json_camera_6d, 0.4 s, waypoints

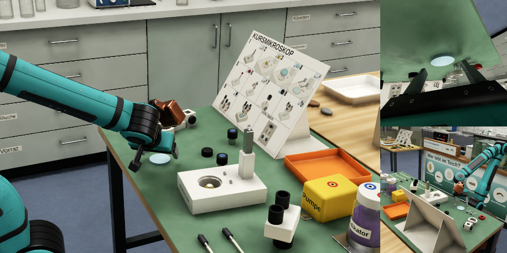R -86 73 1370, 15 36 92, -97 -11 20, 85. Camera 685, 1 -90 -43
{"arm": {"position": [-0.086, 0.073, 1.370], "rotation": [-0.170, 0.927, -0.334, -0.974, -0.108, 0.198], "gripper": 0.085}}

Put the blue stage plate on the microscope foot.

{"arm": {"position": [-0.085, 0.080, 1.379], "rotation": [-0.170, 0.928, -0.332, -0.974, -0.107, 0.199], "gripper": 0.085}}
